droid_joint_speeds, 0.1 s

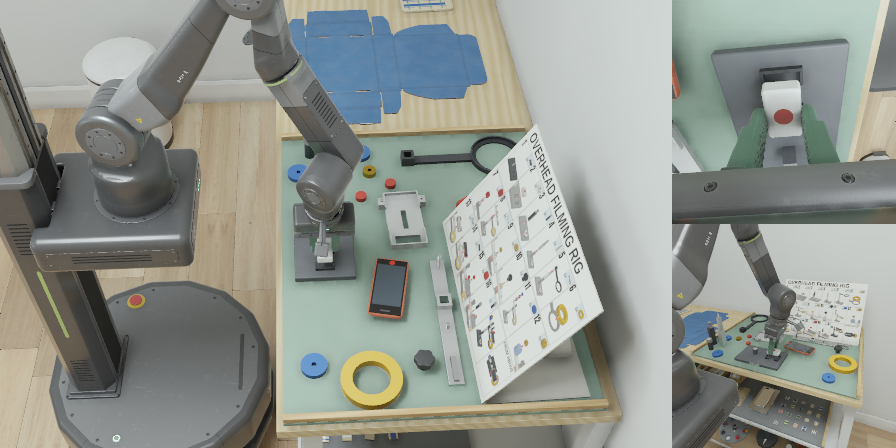R joints 14 46 104 21 34 -122, 425 -108 68, 0 20 -98, -100 -1 0, 29. Torso joints 483. Base. Camera 411 -1125 1285, 2 66 -75, 100 -4 -1

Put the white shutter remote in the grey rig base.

[-0.02, 0.13, -0.03, 0.06, -0.10, -0.06, 0.81, 0.000, 0.000, 0.000, 0.00]
